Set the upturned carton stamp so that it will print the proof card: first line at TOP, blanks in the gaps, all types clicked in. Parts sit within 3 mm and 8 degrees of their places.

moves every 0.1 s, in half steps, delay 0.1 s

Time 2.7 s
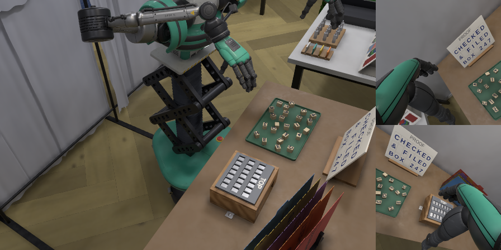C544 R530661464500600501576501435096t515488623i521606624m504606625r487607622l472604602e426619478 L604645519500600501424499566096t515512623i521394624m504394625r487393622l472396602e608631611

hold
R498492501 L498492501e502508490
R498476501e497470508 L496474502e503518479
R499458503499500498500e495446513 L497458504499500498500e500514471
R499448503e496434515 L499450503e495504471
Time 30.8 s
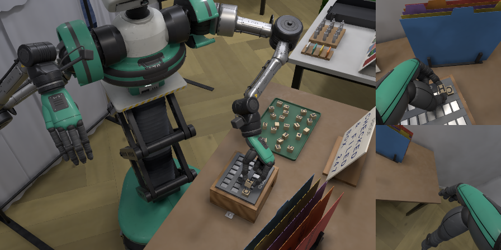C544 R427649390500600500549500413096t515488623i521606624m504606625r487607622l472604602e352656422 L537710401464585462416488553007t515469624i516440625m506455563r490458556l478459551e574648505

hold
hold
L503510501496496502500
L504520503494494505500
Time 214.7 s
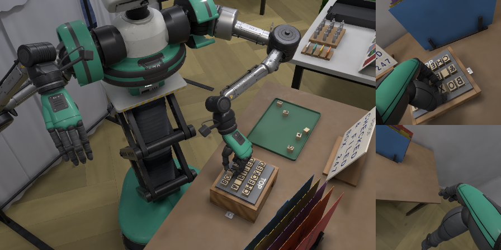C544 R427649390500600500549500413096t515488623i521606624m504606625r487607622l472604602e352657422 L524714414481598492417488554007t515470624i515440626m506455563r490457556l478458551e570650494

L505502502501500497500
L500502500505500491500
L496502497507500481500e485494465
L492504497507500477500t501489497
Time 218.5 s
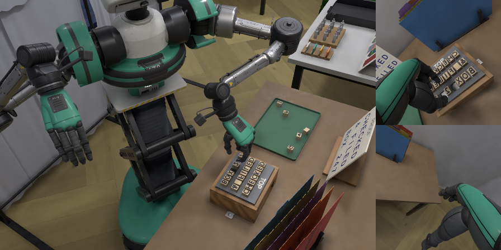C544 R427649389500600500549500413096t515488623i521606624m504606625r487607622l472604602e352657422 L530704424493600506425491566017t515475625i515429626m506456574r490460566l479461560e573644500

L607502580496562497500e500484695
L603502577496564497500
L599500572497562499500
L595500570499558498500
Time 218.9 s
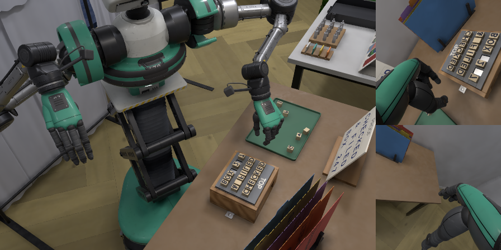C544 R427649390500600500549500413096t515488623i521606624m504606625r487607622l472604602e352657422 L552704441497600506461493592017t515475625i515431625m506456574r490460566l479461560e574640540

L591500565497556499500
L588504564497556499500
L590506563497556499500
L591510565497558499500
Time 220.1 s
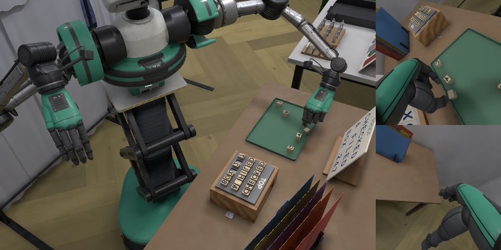C544 R428649390500600500549500413096t515488623i521606624m504606625r487607622l472604602e352657422 L601724476500600500568500574017t515475625i515431625m506456574r490460566l479461560e571641549

L499516503
hold
hold
L499500498
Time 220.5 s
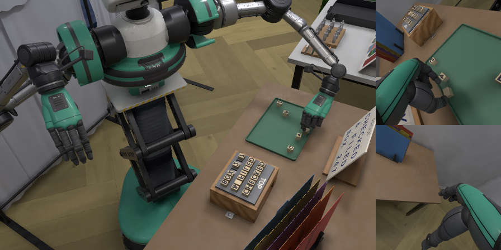C544 R427649390500600500549500413096t515488623i521606624m504606625r487607622l472604602e352657422 L601728477500600499571500571017t515475625i515431625m506456574r490460566l479461560e572642547

hold
L500500500
L503506501502504499500
L504514500503508501500
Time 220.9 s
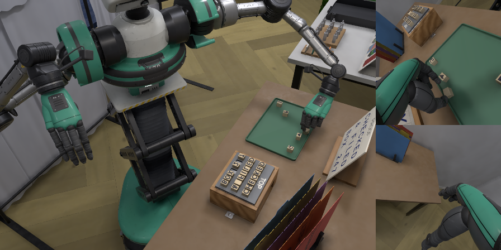C544 R427649390500600500549500413096t515488623i521606624m504606625r487607622l472604602e352657422 L601728476500600499571500570017t515475625i515431625m506456574r490460566l479461560e572642547

L504520500
L502522499t500498500i500502500
L500520500t500495500i500507500
L498514501t500495500i500505500
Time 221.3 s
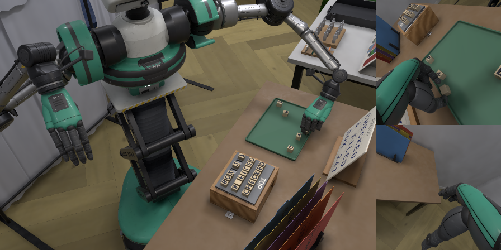C544 R427649390500600500549500413096t515488623i521606624m504606625r487607622l472604602e352657422 L602733476500600501573500568015t515474625i515432625m506456574r490460566l479461560e573644543

L499508503t500495500i500505500
L500502500t500495500i501505500
Lt500499500i500502500
Lt500494498i501506498m500500499r500500499l500500499
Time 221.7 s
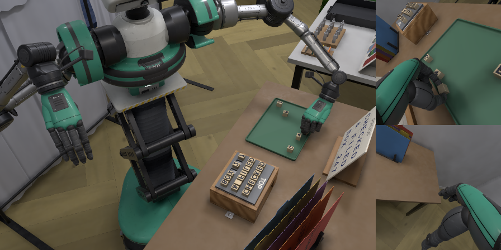C544 R427649390500600500549500413096t515488623i521606624m504606625r487607622l472604602e352657422 L601734476500600501573500568008t515469625i515437626m506456574r490460566l479461560e573644542

Lt501488496i502511496m500500497r500500497l501500497
Lt501486495i502512495
Lt501486496i502513496m500500497r500500497l501499497
L500494500m500500497r500500497l501500497
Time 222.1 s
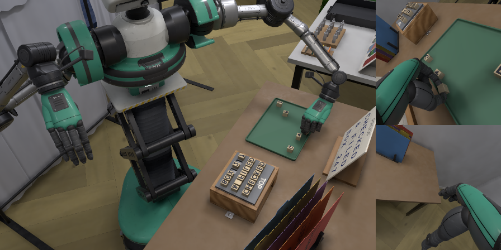C544 R427649390500600500549500413096t515488623i521606624m504606625r487607622l472604602e352657422 L602734476500600501573500568005t515468624i516438625m506456571r490460563l479461557e573644542

L500486500m500500497r500500497l500500498
L500464500501494497500m500500497r500500497l500500498
L497440499505488496500
L484410490512474492500t502487496m500500497r500499497l500499498
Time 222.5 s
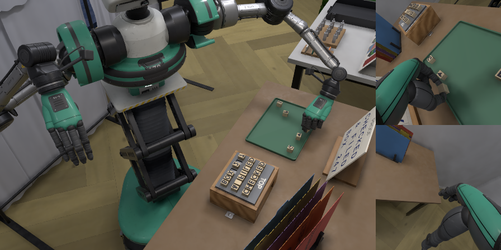C544 R427649390500600500549500413096t515488623i521606624m504606625r487607622l472604602e352657422 L602729476501600501571498570005t515468624i516438625m507456568r490460560l479461554e573643545

L469392477518458491500
L446400457523446491500m500500497l500499498
L425422441523442493500m500500497r499499499
L409450426522438496500
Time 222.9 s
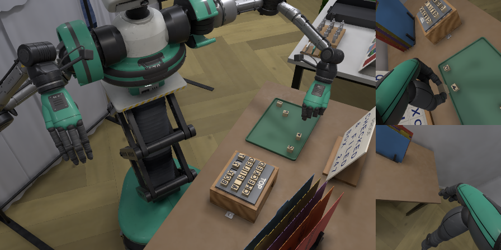C544 R427649390500600500549500413096t515488623i521606624m504606625r487607622l472604602e352657422 L593709470505599516546484587006t515468624i516438625m507456565r490459557l479459552e569639555

L404470420521434501500
L401484419515432504500m500499499r500499499l500499499
L400490421510432506500e524498440
L398494422503430507500e522492434
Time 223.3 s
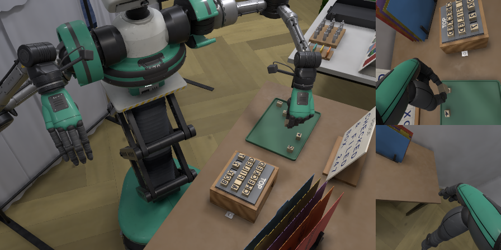C544 R427649390500600500549500413096t515488623i521606624m504606625r487607622l472604602e352657422 L573703454494595529501471596006t516468624i516438625m507455562r490458556l478459551e572639548

L398496422496430506500e518492427
L397500425491430504500
L398498427487432500500
L396496426485434496500
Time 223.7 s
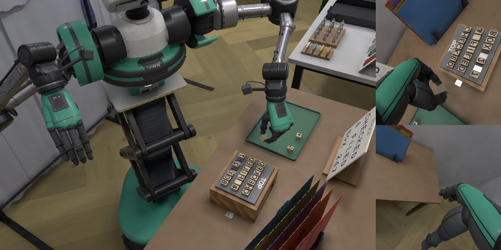C544 R427649390500600500549500413096t515488623i521606624m504606625r487607622l472604602e352657422 L551702437478596519456473585006t516468624i516438625m507455562r490458556l478458551e576638533

L397496428484438494500e496502371
L409508435484446494500e485502372
L427522449486458494500
L454532469491470495500
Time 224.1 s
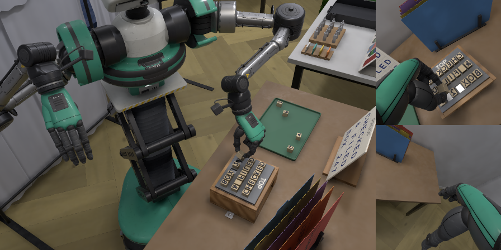C544 R427649390500600500549500413096t515488623i521606624m504606625r487607622l472604602e352657422 L531703422479598499423484562006t516468624i516438625m507455562r490458556l478458551e575638507

L479534488496480497500
L496526497496490497500
L500514500497496499500
L500506500
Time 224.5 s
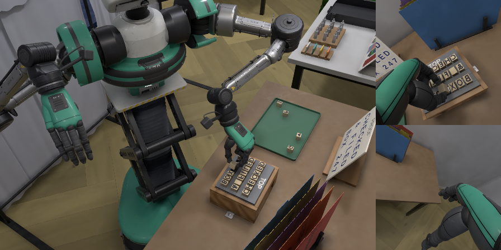C544 R427649390500600500549500413096t515488623i521606624m504606625r487607622l472604602e352657422 L526709419482598493416489553006t516468624i516438625m507455562r490458556l478458551e572642496

hold
hold
hold
L504500503497502499500
